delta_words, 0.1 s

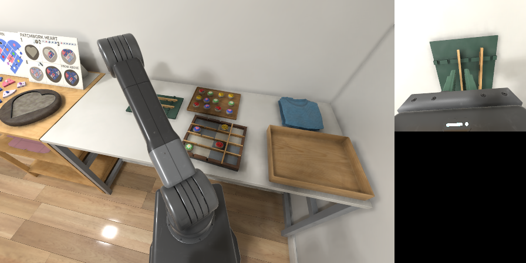R -322 631 778, 0 100 -1, 21 0 98, 20. Base. Camera 1513, 0 77 64, 100 0 0

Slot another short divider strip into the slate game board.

R left 1 down 12 B500500500
